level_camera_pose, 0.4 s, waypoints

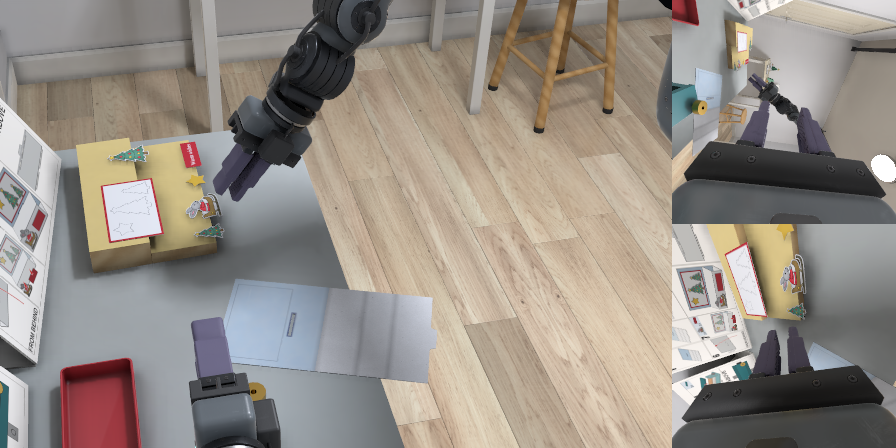R -127 805 1017, -57 80 -16, 77 60 22, 15. L -104 670 601, -22 0 98, 0 -100 0, 41. Camera 911, 1 65 76, 100 -2 0
R468701504443580484577560522015 L474667400478500598500400500041

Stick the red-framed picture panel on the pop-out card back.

R448703516421557478555582515016 L474668400
